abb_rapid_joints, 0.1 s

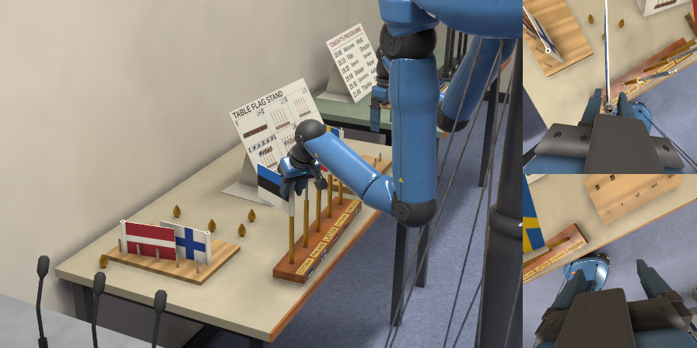R joints 20 21 95 0 -115 -20, 518 -373 1033, 0 0 -100, 0 -100 0, 94. L joints -3 -13 125 10 -84 -19, 441 159 1007, 44 -20 -87, -40 -92 1, 31. Torso joints 817. Base. Camera -774 1552 1865, 63 -66 -40, -73 -69 -1
T_ROB_R: MoveAbsJ [19.7,20.6,94.7,0.0,-115.2,-19.7], vmax, fine, tool0;
T_ROB_R: g_MoveTo 94.0;
T_ROB_L: MoveAbsJ [-2.7,-13.2,124.9,10.4,-84.5,-19.0], vmax, fine, tool0;
T_ROB_L: g_MoveTo 31.2;
Set_torso [816.6];
Set_base [0.0,0.0,0.0];

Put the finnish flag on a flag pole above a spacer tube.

T_ROB_L: MoveAbsJ [-2.7,-13.0,125.6,10.4,-85.3,-18.8], vmax, fine, tool0;
Set_base [0.1,0.0,0.0];
